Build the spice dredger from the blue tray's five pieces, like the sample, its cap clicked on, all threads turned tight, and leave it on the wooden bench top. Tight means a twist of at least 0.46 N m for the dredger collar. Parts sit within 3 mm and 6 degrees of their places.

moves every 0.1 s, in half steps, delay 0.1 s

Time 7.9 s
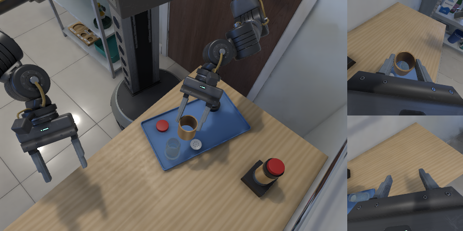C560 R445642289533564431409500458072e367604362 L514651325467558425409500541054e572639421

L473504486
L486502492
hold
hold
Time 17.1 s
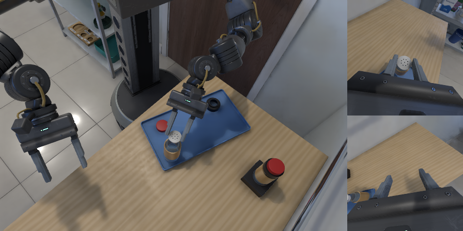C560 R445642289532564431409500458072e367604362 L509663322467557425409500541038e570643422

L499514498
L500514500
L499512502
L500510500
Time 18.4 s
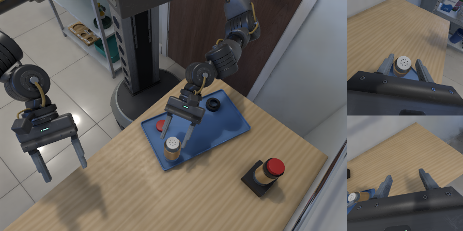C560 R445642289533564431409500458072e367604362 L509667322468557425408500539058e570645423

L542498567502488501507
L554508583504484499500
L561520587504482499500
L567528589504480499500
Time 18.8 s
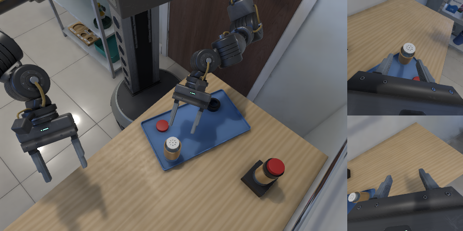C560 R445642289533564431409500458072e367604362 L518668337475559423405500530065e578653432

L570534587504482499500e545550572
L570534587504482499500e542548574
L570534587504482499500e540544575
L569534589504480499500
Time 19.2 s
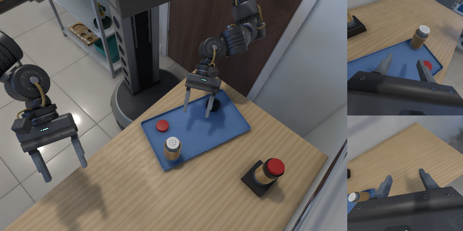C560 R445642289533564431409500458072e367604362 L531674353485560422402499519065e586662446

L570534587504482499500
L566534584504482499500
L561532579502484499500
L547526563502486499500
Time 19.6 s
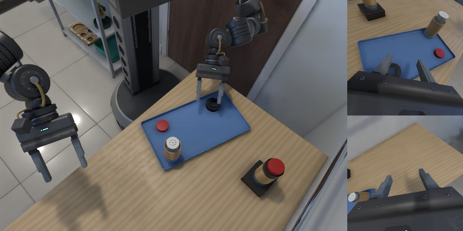C560 R445642289533564431409500458072e367604362 L543680370494562422400500507065e594667461

L535518545502490499500
L520510524
L511506513
L505504505
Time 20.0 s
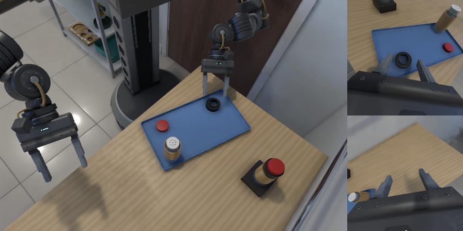C560 R445642289533564431409500458072e367604362 L548682376498563422400500503065e597668467

hold
hold
hold
hold
L498510491
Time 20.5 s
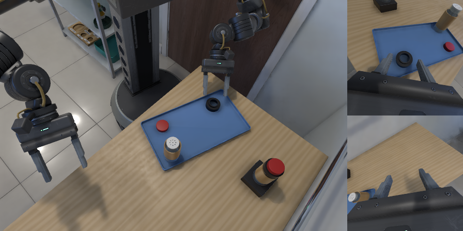C560 R445642289533564431409500458072e367604362 L548683376498563422400500503065e597668468

L498522483
L499536475
L501538473
L501534480
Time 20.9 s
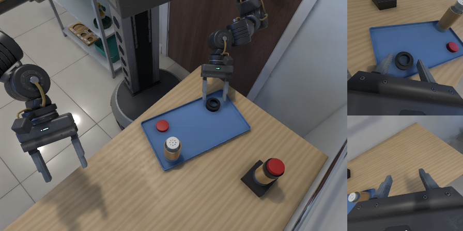C560 R445642289533564431409500458072e367604362 L548688372498563423400500503065e596670471

L501526490e498508514
hold
hold
hold
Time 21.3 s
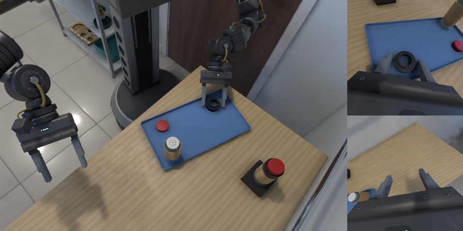C560 R445642289533564431409500458072e367604362 L548692371498563422400500503065e596671472

L502500499500500500472
hold
hold
hold
hold
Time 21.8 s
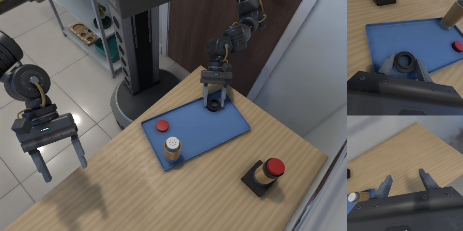C560 R445642289533564431409500458072e367604362 L548692371498563422400500503054e596671472

hold
R508492500501500504500 L498486501500502500500
R516484500504502509500 L498472501500506500500
R523480500506502510500 L496464499500508500500e509482474
R525480500506502510500e554518453 L497468497500508500500e517472467
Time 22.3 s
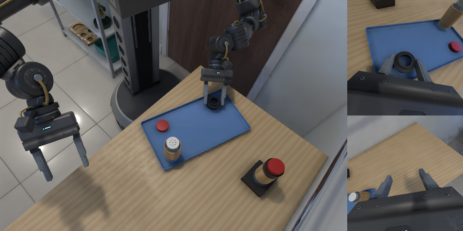C560 R447640289530566431409498458072e370607359 L548688371496563422400500505054e596670471

R525482500506500510500e544482460 L497468495500508500500e522466465
R522478502505500512500e534454466 L495468496500508500500e518468465
R522480502506500510500e531438471 L495468496502508501500
R520480503506502510500e525428478 L495468496502508501500e506480471
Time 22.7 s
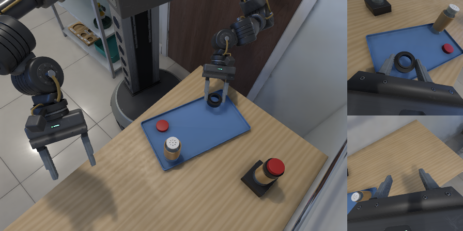C560 R452637289525571434409493458072e379606351 L547682370492562422401500510054e599665465

R520482503508502510500e529422479 L492466492502510501500e508474463
R520480503509500513500e532418482 L485468486500512500500e505470460
R522480504511500513500e536420483 L481464480500512500500
R520478503511500513500e539422486 L479464478500512500500
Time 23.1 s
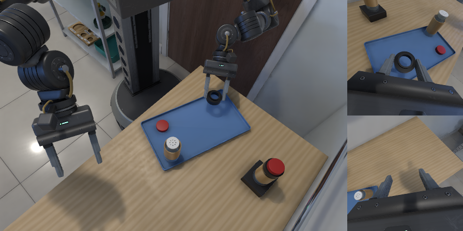C560 R456633290520575437410489458072e384592347 L545676368487563423401500517054e601660458

R520478503511500513500e543428487 L480464476500514500500
R525478509517498515500e553422487 L465466461500518500500
R531478515524496519500e570410488 L445468437500522500500
R528484518532494521500e575412491 L427470416500526500500
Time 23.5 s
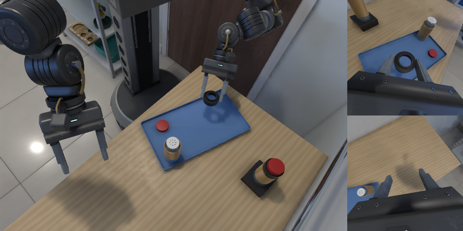C560 R460629291513582445411485456072e393577344 L540669362479563425404500527054e600654450

R519494520536492520500e570430494 L421476408500526500500
R508506523539490515500e554450498 L421480410500526500500
R501514527539488510500e541460501 L424482413500526500500
R495520528539488509500e537466502 L433484426498522499500
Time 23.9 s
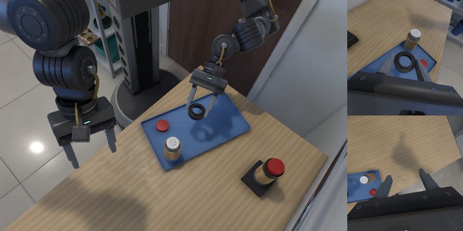C560 R464628295505594466416486448072e405563343 L525665344467563430410500543054e590647435

R492524529539488509500e539468502 L449488443498516501500
R493530527535488508500e539474500 L469494462498510501500
R496536524531490506500e535490495 L485496477
R495552517524492504500e525514486 L494498490500500500500
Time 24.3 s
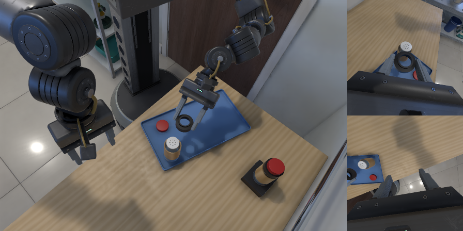C560 R462635300501600493422496438072e414557343 L516663333459563434415500552054e581641425

R495574511514496502500e512536480
R496580505506498500500e501542482
R498570501e498540485
R500544500500500500500e497532489
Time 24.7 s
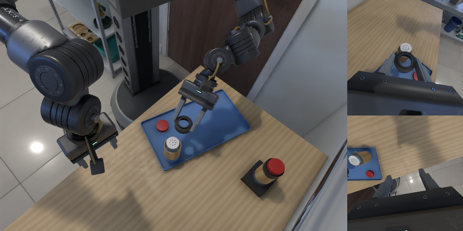C560 R461648302500600500423500436072e416564340 L516663333460563434415500552054e580641425

R501526502
R502510501
hold
hold
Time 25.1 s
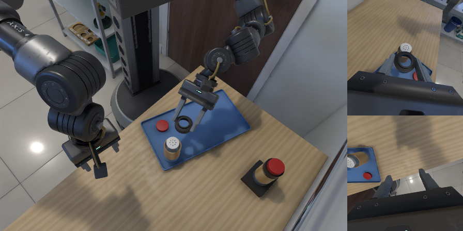C560 R461652302500600500423500436072e416567339 L516663333459563434415500552054e580641425

hold
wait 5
L494500492
L488500482
L478500467
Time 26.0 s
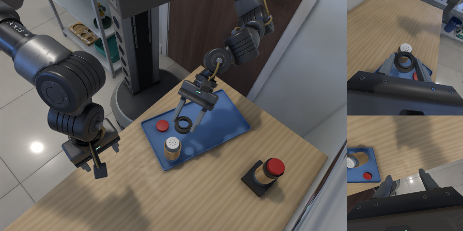C560 R462652302500600500423500436072e416566339 L515663332459563434415500552054e579640424

L471502455
L466502449
L471504455
L479506470
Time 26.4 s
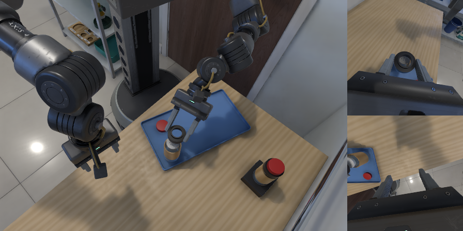C560 R461652302500600500423500436072e416566339 L509664323459563434415500552054e571636419

L490510483
L496512493
L501512498
L500512500
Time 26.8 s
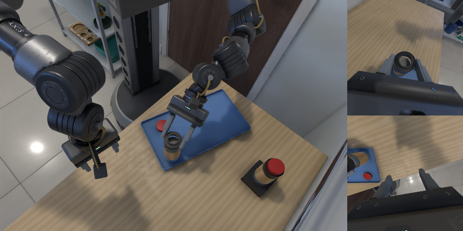C560 R462652302500600500423500436072e416566339 L508666320459563434415500552054e569635418

L500512500
L500510500
L499510502
L501508502
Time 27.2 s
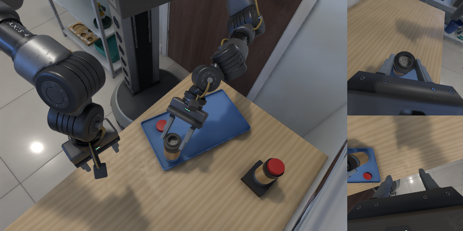C560 R461652302500600500423500436072e416566339 L507667320459563434415500552054e569636418

hold
hold
L500502500
L502496501
L502494501
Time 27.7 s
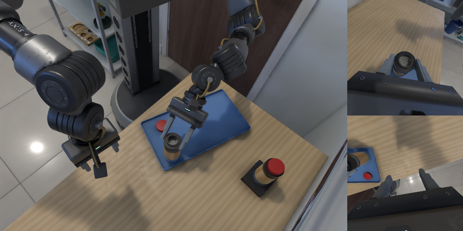C560 R461652302500600500423500436072e416566339 L507667320460563433415500552054e569636418

L502492501
L501496502
L501502502
L502508501
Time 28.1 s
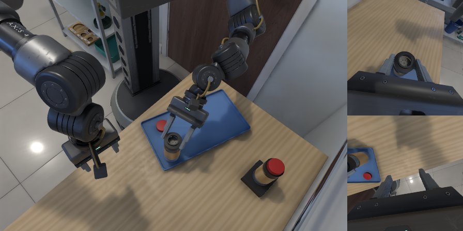C560 R461652302500600500423500436072e416566339 L508666320459563434415500552054e569636418

L500512500
L500510500
hold
hold
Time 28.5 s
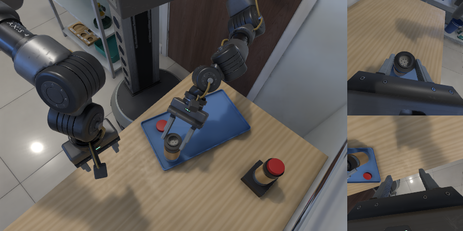C560 R462652302500600500423500436072e416566339 L508669320459563434415500552054e569637418

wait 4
L499496502
hold
hold
hold
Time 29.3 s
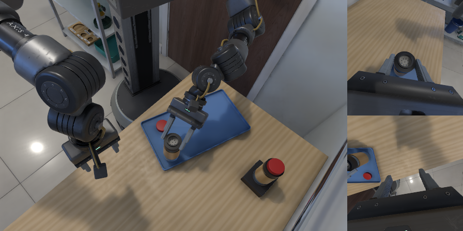C560 R461652302500600500423500436072e416566339 L508668320459563434415500552054e569637418

R508500502500494500500 L500498500500500500519
R515500504500488500500
R529502506500478500500
R541504509499470502500
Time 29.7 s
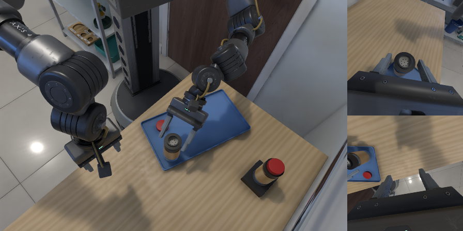C560 R464652302500600500428500431072e417566339 L508668320460563434415500552073e569636418

R553504512498462501500 L502502501
R558504514498460501500 L502504501
R560506516500458500500 L502512501498496501500
R559506518500458500500 L499524502496492501500
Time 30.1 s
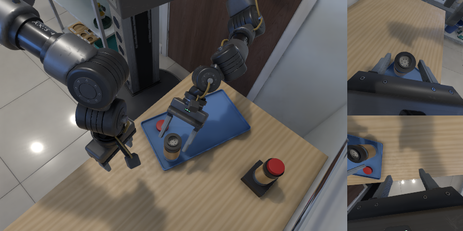C560 R473653304499600499445498417072e424565338 L508669320460563434415500552073e569637418

R557508520500456500500 L501544504493486502500
R559508520500458500500 L501558504491480504500
R558510522500458500500 L501568504490476506500
R558510524500458500500 L501568504488476505503e483566539
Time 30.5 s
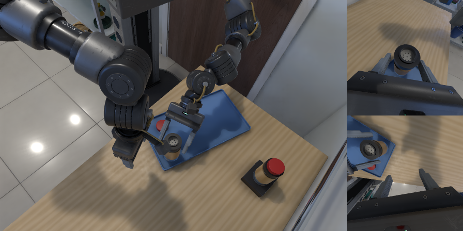C560 R484655308499600499471498404072e433565337 L508677321466559427410500543073e569644422

R557512528500456500500 L502566501490478506500
R556512530500456500500e544510497 L501558498491480504500
R556514532502458501500 L501540496493486502500
R554514531502458501500 L499524498496494501462
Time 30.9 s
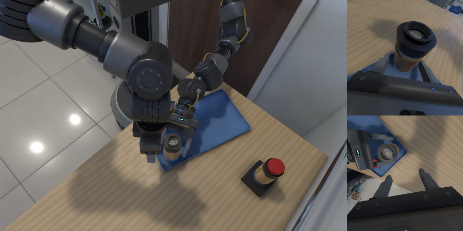C560 R495657313499600498499498400072e441565337 L508689321475554420405500530076e566654428

R551514533502458499500 L501510498
R547512532502460499500
R538508527502468499500
R530508520500476500500
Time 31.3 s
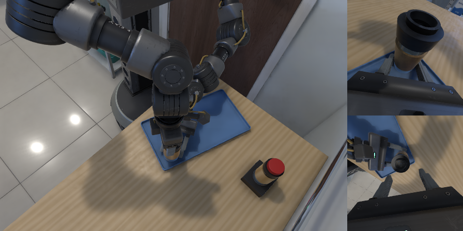C560 R505660319500600500526500403072e449566338 L508691321476553418404500529055e564656429

R519506513500486500500
R514504508
hold
hold
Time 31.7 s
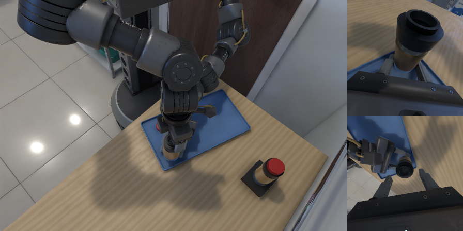C560 R509661322500600500534500406072e454567338 L508692321476553419404500529054e564656429

hold
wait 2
R500510500
R498522501
R496536501
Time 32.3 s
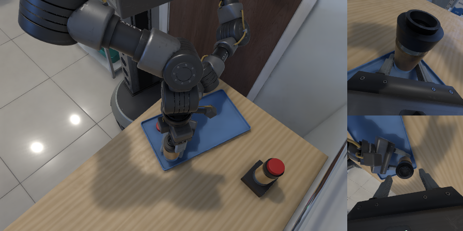C560 R508662322500600500534500406072e454568338 L508692321476553419404500529054e564656429

R496540501
R498536501
R500524500
hold
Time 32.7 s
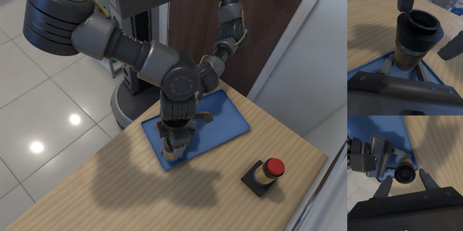C560 R508669322500600500534500406072e454572337 L508692321476553419404500529054e564656429

hold
hold
R500500500500500500466
hold
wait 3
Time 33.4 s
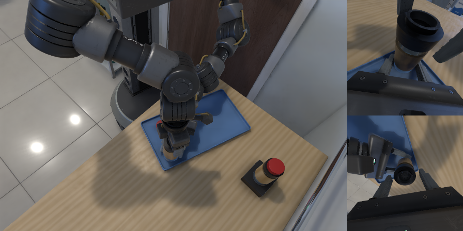C560 R508670322500600500534500406072e455573337 L508692321476553419404500529054e564656429

hold
hold
hold
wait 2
R502500501500522500500
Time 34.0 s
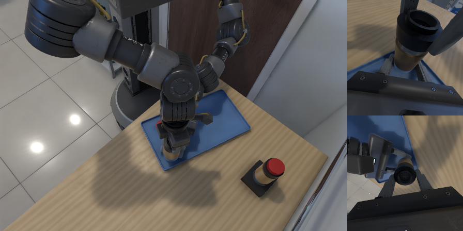C560 R508670322500600500534500406054e455573337 L508691320476553419404500529054e564656429

R502502501500550500500
R500502500500582500500
R500502500498604499500
R500502500498618499500e491520494
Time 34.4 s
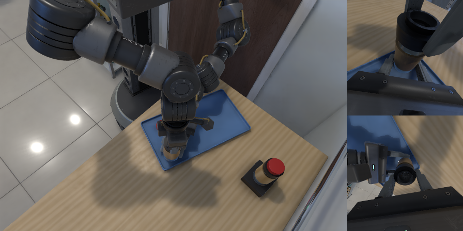C560 R508670322499600500498500400054e454576336 L508691321475553419404500529054e564656429

R500502500498622499500
R501502498498624499500
R501502498498622499500
R501502498498624499500e496504499
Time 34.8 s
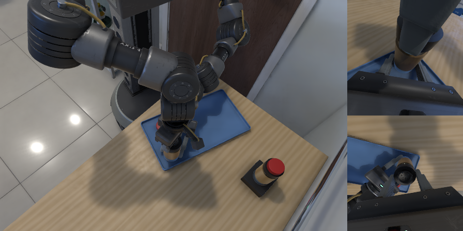C560 R508670322500600500434500425054e453579335 L508691320476553419404500529054e564656429

R501502498498622499500
R499502498498622501500e504496501
R499502498499624502500e502498501
R499502498499622502500
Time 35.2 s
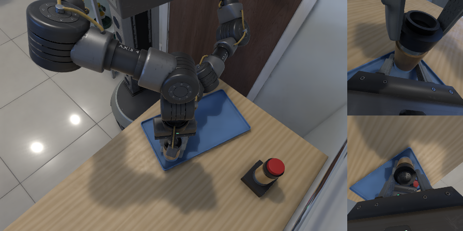C560 R508670322500600500400500496054e452580334 L508691320476553419404500529054e564656429

R499502498499622502500e502500501
R499502498498622501500
R498502499498622501500e502498501 L502500501
R498502499499622502500e502500501
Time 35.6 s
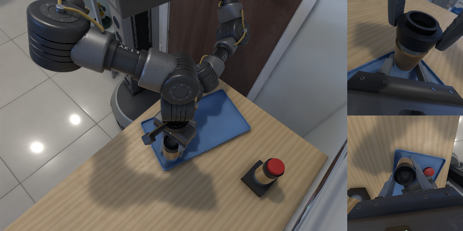C560 R508670322500600501428500570054e452580334 L508691320476553419404500529054e564656429

R498502499500624500500e504498501
R498502499500622500500e504498501 L502500501502498501500
R498502499500622500500
R498502501500624500500e502498501
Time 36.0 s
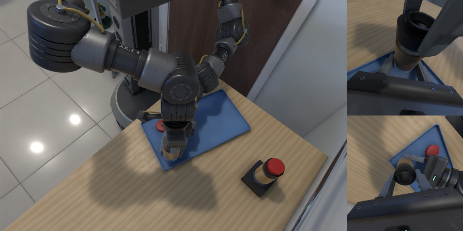C560 R508670322500600500500500600054e452580334 L508691320476552418404500529054e564656429

R498502501500620500512
R498502501500598500500e500500500
R498502501500570500500
R500502500500520500500
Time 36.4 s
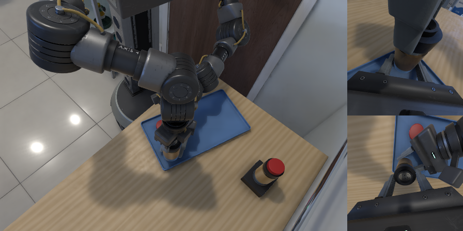C560 R508670322500600500570500571056e452581334 L508691321476553418404500528054e564656429

R500500500500470500500
R502500501500422500500
R499498502500394500500e505476505
R499498502500380500500
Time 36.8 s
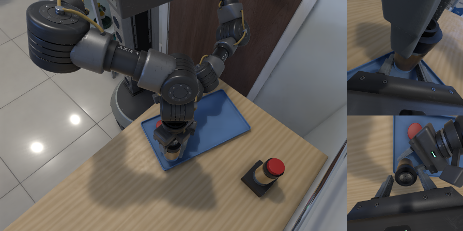C560 R508671322500600500556500583066e452579335 L508692320476553419404500528054e564656429

R500498500500378500500
R500500500500378500500
R501500498499378502500e514478508
R500500500500378500500e507488504
